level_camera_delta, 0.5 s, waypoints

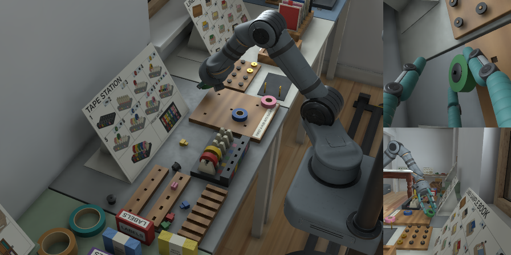R 48 1147 1560, -13 70 70, 97 23 -4, 66. Base. Camera 1232, -1 67 74, 100 1 0

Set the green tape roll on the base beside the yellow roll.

R525505431442533506490 B500500500
